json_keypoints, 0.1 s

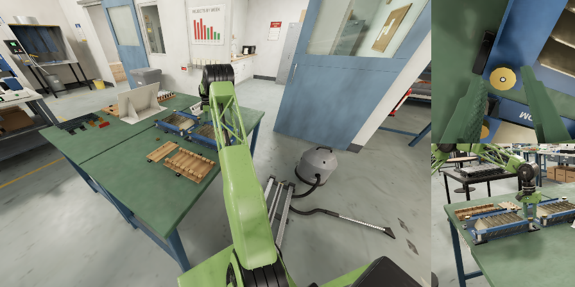R 1021 -252 64, 0 0 -100, -93 37 0, 38. Base. Camera 18 156 628, 72 -35 -60, -44 -90 0
{"arm": {"points": [1020.7, -252.0, 184.0, 1047.5, -263.1, 64.0, 993.6, -241.7, 64.0]}, "base": [0.0, 0.0, 0.000]}

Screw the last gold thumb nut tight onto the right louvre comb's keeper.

{"arm": {"points": [1018.4, -220.0, 197.2, 1047.0, -225.0, 77.2, 989.7, -215.7, 77.2]}, "base": [-0.1, 0.1, 0.000]}
